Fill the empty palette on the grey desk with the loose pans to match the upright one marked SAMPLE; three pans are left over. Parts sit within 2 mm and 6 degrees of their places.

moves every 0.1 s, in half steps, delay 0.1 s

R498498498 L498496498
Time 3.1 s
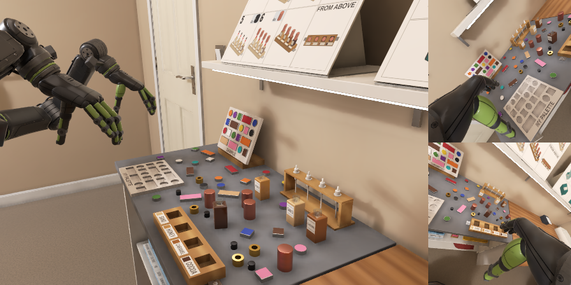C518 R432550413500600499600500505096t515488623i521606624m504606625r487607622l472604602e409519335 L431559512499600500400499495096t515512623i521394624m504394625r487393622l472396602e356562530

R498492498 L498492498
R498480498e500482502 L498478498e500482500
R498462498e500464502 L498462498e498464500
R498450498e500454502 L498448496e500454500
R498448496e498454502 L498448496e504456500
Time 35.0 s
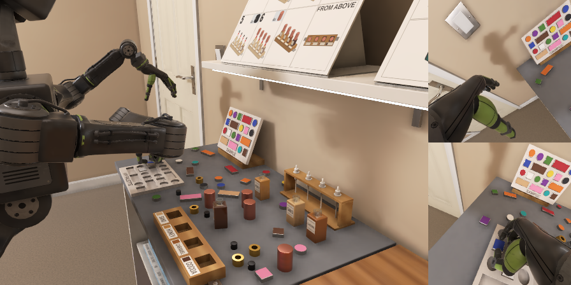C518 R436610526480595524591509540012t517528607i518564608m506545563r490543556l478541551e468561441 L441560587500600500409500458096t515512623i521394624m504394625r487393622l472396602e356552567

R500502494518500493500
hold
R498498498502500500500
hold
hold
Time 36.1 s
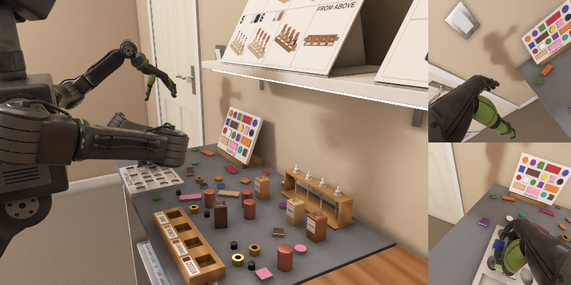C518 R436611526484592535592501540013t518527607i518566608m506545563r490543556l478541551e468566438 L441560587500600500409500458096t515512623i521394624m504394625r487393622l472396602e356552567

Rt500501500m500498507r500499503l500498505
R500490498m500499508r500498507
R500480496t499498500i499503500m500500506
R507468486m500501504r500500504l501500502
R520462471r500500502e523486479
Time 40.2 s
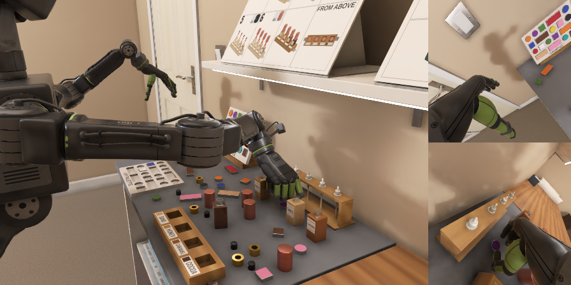C518 R540610446500600501564500423018t517524607i517570608m506543574r490541566l478539559e490550397 L441560587500600500409500458096t515512623i521394624m504394625r487393622l472396602e355552567

R500512498
R500504498
hold
hold
R498498498t501506499i501493499
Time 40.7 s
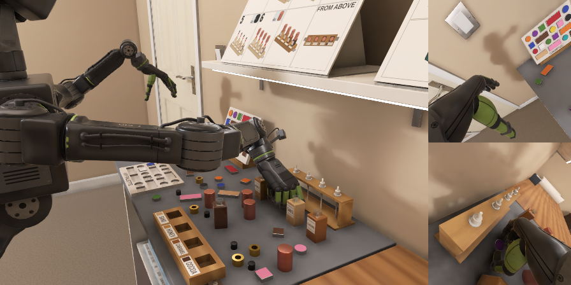C518 R541613446500600501564500423018t517524607i517570608m506543574r490541566l478539559e489552398 L441560587500600500409500458096t515512623i521394624m504394625r487393622l472396602e355552567

Rt500507499i500497499
Rt500503499i500497499m500500499r500500499l501500499
Rm500501500r500500501l501500501
Rt500498500i500496499m500500499r500499500l501500500
Rt500501499i501494498m500500497r500500497l500500498
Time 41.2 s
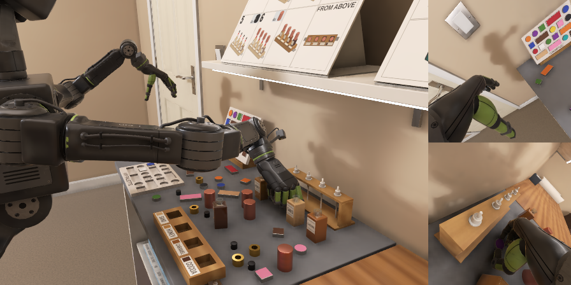C518 R540613446500600501564500423012t517528606i517567607m506544574r490541566l479539559e489552398 L441560587500600500409500458096t515512623i521394624m504394625r487393622l472396602e355552567

Rt501504499i501494498r500500497
R500492498t501504498m500500497r500500497l500500497
R500486498t501506498i501494498m500500497r500500497l501501498
R500474498m500500497l501501498
R498468498m500500497r500500497l500501498
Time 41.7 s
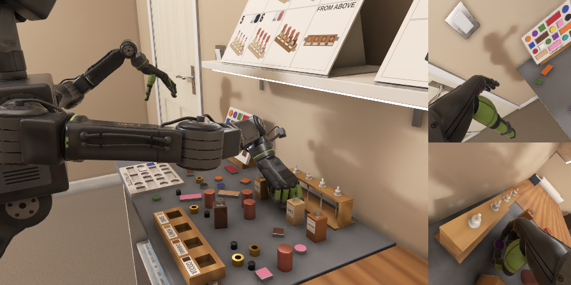C518 R541612446500600501564500423011t518528606i518564607m506544569r490540561l479540555e489551397 L441560587500600500409500458096t515512623i521394624m504394625r487393622l472396602e355552567

R498476498m500500497l500500498
Rm500500497r500501497l500500498
hold
Rm500501498l500501498
R498496496m500501498r499501498
R494482494
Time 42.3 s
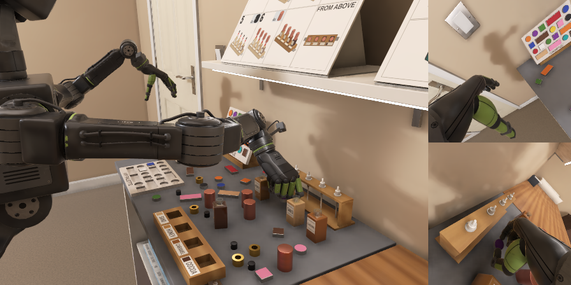C518 R541608446500600501564500423011t518528606i518565607m506544565r490541558l479541552e490549397 L441560587500600500409500458096t515512623i521394624m504394625r487393622l472396602e355552567

R486464493
R465446492502490500500r500502499
R446438493504480500500
R426442506506474500500e501448454 Le500500500
R413456523508470502500e498442470
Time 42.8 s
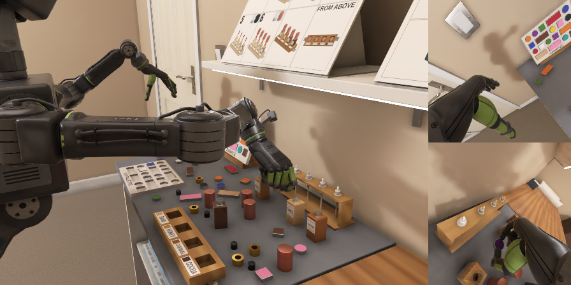C518 R534598445501600502569501428011t518528606i518565607m506545563r490543556l478541551e490544389 L441560587500600500409500458096t515512623i521394624m504394625r487393622l472396602e355552567

R408470541508468502500e500460492 Le500502500
R407480553506466502500e499470512
R411484561508466504500e499472522
R413494561506468504500e498484534
R415494565508468504500 Le500502500
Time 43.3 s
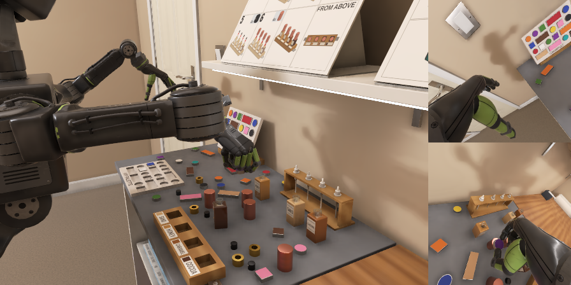C518 R510591457499600508587505451011t518528606i518565607m506545563r490543556l478541551e490533388 L441560588500600500409500458096t515512623i521394624m504394625r487393622l472396602e356552567

R418500569508466504500
R422502572508466504500
R424508572506468504500
R426508574506468504500
R426508574506468506500
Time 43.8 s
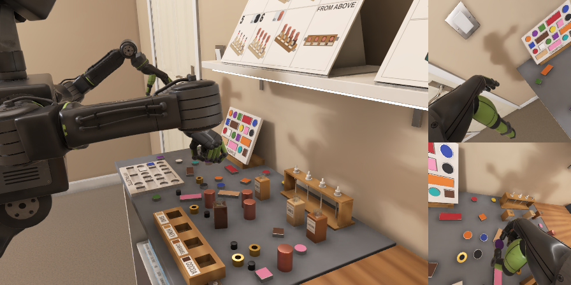C518 R488591476493599513597510480011t518528607i518565607m506545563r490543556l478541551e489533401 L441560587500600500409500458096t515512623i521394624m504394625r487393622l472396602e356552567

R426510574506466506500
R430514574506468506500e483520561
R432522576506470504500e483536559
R436530576506472504500e478540563
R440538575504482502500
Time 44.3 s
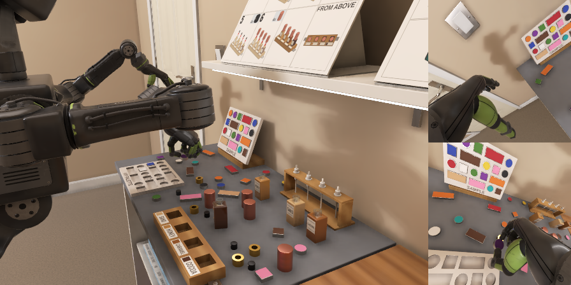C518 R469595496484598514598514510011t518528606i518565607m506545563r490543556l478541551e485538418 L441560587500600500409500458096t515512623i521394624m504394625r487393622l472396602e356552567

R442544571e460548574
R440534567e452554575
R441524561e448552569
R451516551e451542557
R462514536e460530542
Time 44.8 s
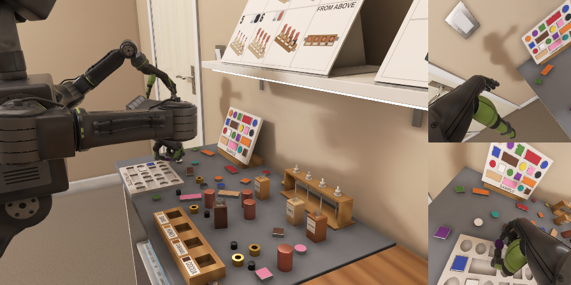C518 R453605516482597514597515518011t518528606i518565607m506545563r490543556l478541551e474550437 L441560588500600500409500458096t515512623i521394624m504394625r487393622l472396602e356552567

R479512519
R492512504t499505497
R500508498
hold
R500498498
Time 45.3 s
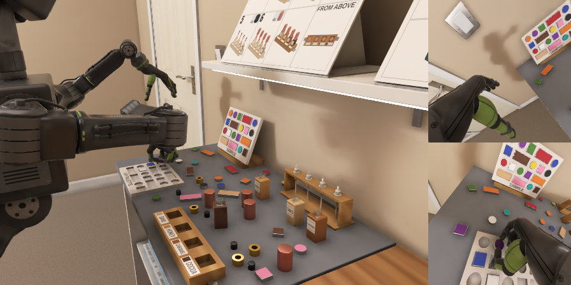C518 R447608522482597515597515518011t517529606i518565608m506545563r490543556l478541551e469554442 L441560587500600500409500458096t515512623i521394624m504394625r487393622l472396602e356552567

hold
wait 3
R500500496
R500504496502500500500
R500506496
R500506496
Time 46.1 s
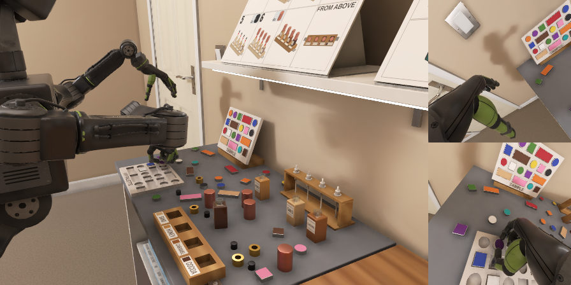C518 R447609521482597516597515518011t517529606i518565608m506545563r490543556l478541551e469555442 L441560587500600500409500458096t515512623i521394624m504394625r487393622l472396602e356552567

R502504496
R502500494
hold
R500498498500500498500
R498500500494500494500
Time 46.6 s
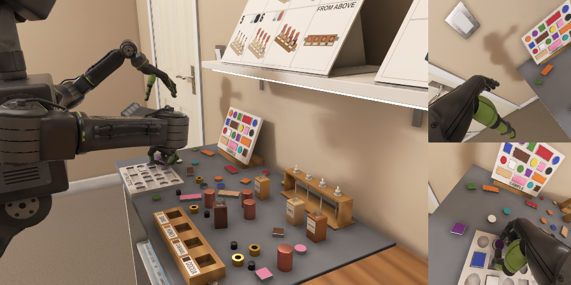C518 R448610521482597516597515518011t517529606i518565608m506545563r490543556l478541551e470555441 L441560587500600500409500458096t515512623i521394624m504394625r487393622l472396602e356552567

R498498500487500491500
R496498500485500487500e472504528
R496498500485500489500e470512528
R498500498490500493500
hold
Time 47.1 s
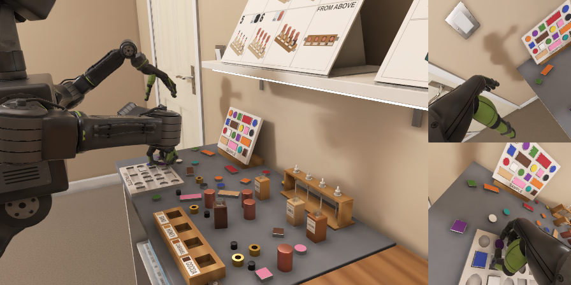C518 R448611521491599504598508517011t517529606i518565608m506545563r490543556l478541551e465556446 L441560588500600500409500458096t515512623i521394624m504394625r487393622l472396602e356552567

hold
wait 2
Rt500504498i501495498
Rt500501499i500498499
Rt500499500i500501500
Rt500498500i500502500
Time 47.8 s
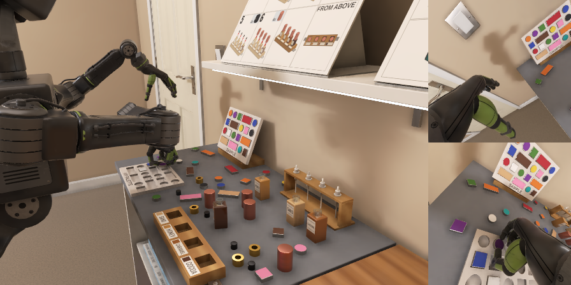C518 R448611521492600504598508517011t517529606i518565608m506545563r490543556l478541551e464556447 L441560587500600500409500458096t515512623i521394624m504394625r487393622l472396602e356552567

R498496498
R498490498m500500501r500499501l500500501
R502482498500502500500t499497500i499504500m500499505r500498504
R514474499502504500500t500497500m500500506r500499503l501498505
R532472500504508500500m500500506r500498506l500499503
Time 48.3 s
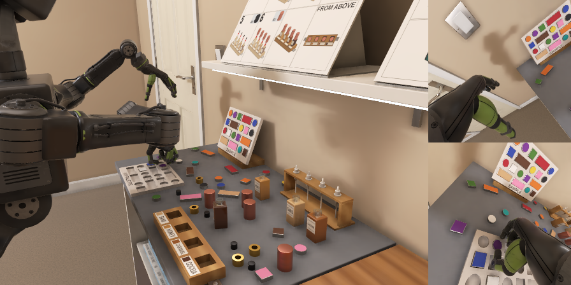C518 R448609521492600504598508516015t517526606i517568608m506544565r490542557l478541552e464555447 L441560587500600500409500458096t515512623i521394624m504394625r487393622l472396602e356552567

R562478501504512500500t500499500m500500506r500499504l501498504e513494489
R586486499504514498500r500500504l501498503e519496481
R597494487504516498500m500500503r500500502l501499503e525500475
R595494475506516498500r500500502
R590496461506516498500r500500502
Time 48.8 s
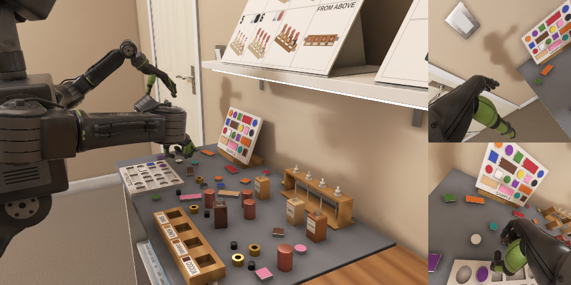C518 R466605521493599508600506506019t517524606i517570608m506544573r490541564l479538558e469553442 L441560587500600500409500458096t515512623i521394624m504394625r487393622l472396602e356552567

R588496453506516496500r500500502l500500501
R588498455506518496500
R590498461506518498500
R592498463506516498500
R592498461504516496500
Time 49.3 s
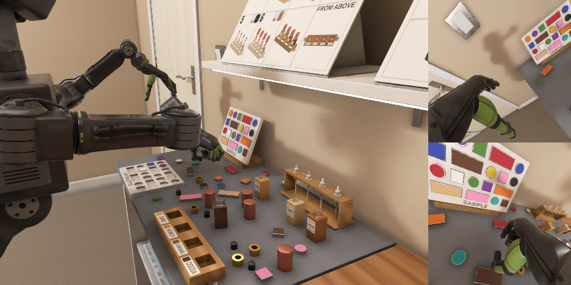C518 R490605511497599514599504490019t517524606i517570608m506544574r490541566l479538559e478552430 L441560587500600500409500458096t515512623i521394624m504394625r487393622l472396602e356552567

R590498459504516496500
R590498461504516496500
R592498465506516496500
R593498473506516496500
R589498485504516496500
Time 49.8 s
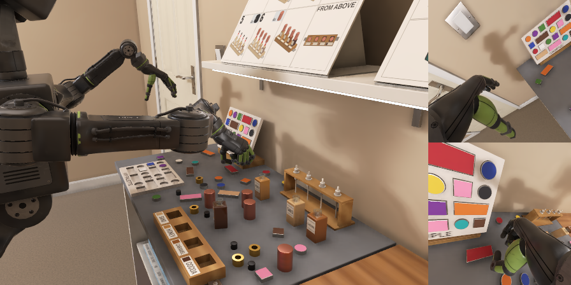C518 R513605503502599517597502477019t517524606i517570608m506544574r490541566l479538559e483551422 L441560587500600500409500458096t515512623i521394624m504394625r487393622l472396602e356552567

R580500500504514496500
R560506505502510496500
R540514504502506496500
R520516503502504498500
R506514500
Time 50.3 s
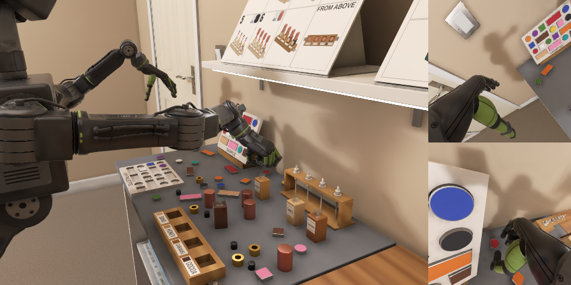C518 R535607502507598519594500465019t517524606i517570608m506544574r490541566l479538559e479552429 L441560588500600500409500458096t515512623i521394624m504394625r487393622l472396602e356552567

hold
hold
hold
hold
hold
R502510498
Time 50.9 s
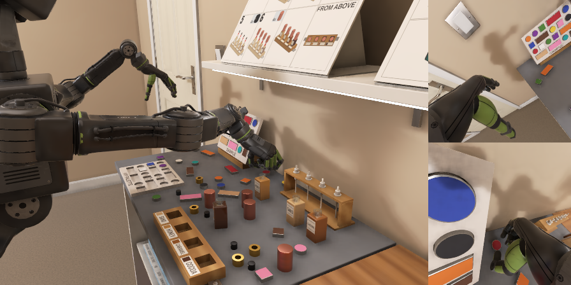C518 R536609502507598520593500464019t517524606i517570608m506544574r490541566l479538559e478553430 L441560587500600500409500458096t515512623i521394624m504394625r487393622l472396602e356552567

R506522498
R504520498
R502510500
R498504498
hold
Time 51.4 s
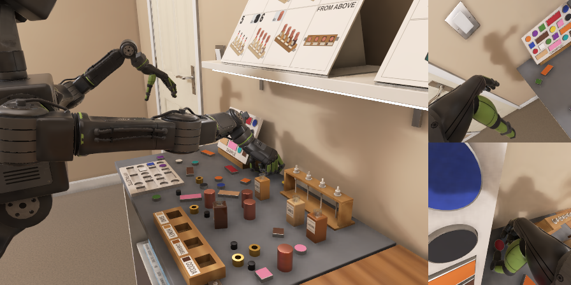C518 R537613502507598520593500464019t517524606i517570608m506544574r490541566l479538559e477555432 L441560587500600500409500458096t515512623i521394624m504394625r487393622l472396602e356552567

hold
Rt501506500i501494500
Rt500507500i500497500
Rt500503499i500497499m500500499r500500499l500501499
Rt500504500i500497500m500499500r500499500l500501500
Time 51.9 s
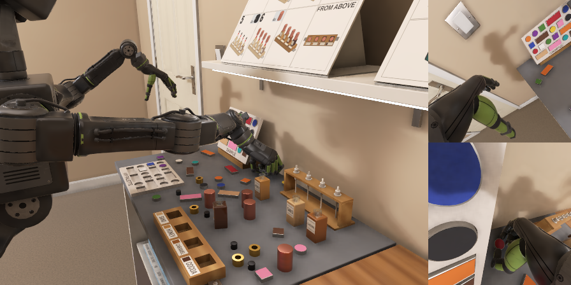C518 R537613502507598520593500464013t517528606i517567608m506544574r490541566l479538559e477555431 L441560587500600500409500458096t515512623i521394624m504394625r487393622l472396602e356552567

Rt500498500i500497499
Rt500500499i501495498m500500498r500500498l500500499
Rt500502498i501494497m500500497r500500497l501500497
R500492498m500500497r500500497
R500484498t501506498i501494499m500500497r500500497l501501498
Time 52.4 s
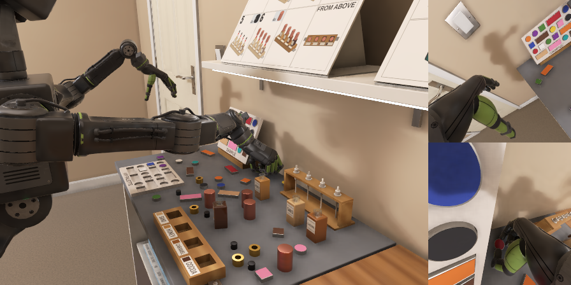C518 R537613502507598520593500464011t517528606i518564607m506543571r490540564l479539557e477555431 L441560587500600500409500458096t515512623i521394624m504394625r487393622l472396602e356552567

R498472498m500500497r500500497l501501498
R498466496m500500497r500500497l500500498
R500476498m500500497r500500497l500500498
hold
R498498498m500500497r500501497l500501498
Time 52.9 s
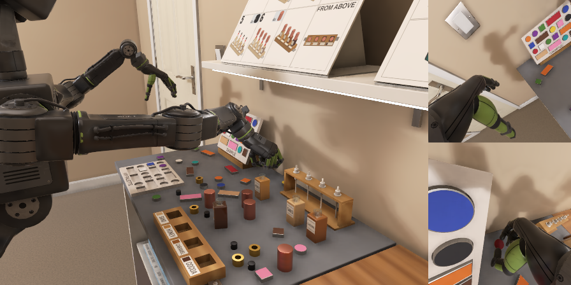C518 R537608502507598520593500464011t518528606i518564608m506543567r490540559l479540554e478552431 L441560587500600500409500458096t515512623i521394624m504394625r487393622l472396602e356552567

hold
hold
R488486495500494500500i501493497m500501498r499501499l500501499
R474476493500486502500e520496467
R451474487498480502500e527496450
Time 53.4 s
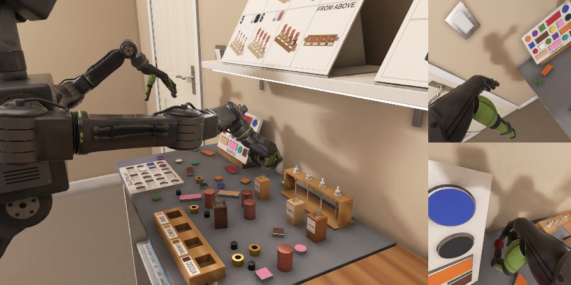C518 R535606502507598520595500467011t518529607i518564608m506544563r490541557l478542552e479552429 L441560588500600500409500458096t515512623i521394624m504394625r487393622l472396602e356552567

R429478482498474502500m500501500r500502499e529500440
R411480481498470504500e526494436
R403482481496468504500e519496447
R399486482494466504500e514496459
R397490484496464504500
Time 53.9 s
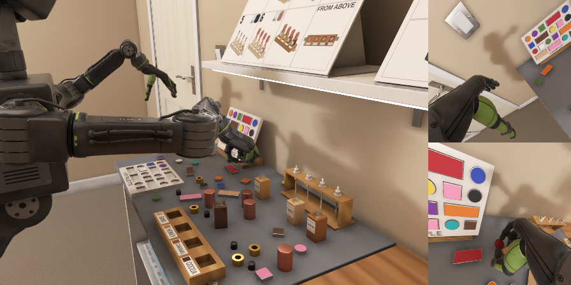C518 R514601498500598518600502492011t518529607i518564608m506545563r490543556l478542551e486551414 L441560587500600500409500458096t515512623i521394624m504394625r487393622l472396602e355551567

R397494488496466504500
R396494496494466504500
R396496504494466504500
R394498510494464504500
R397498516494466502500
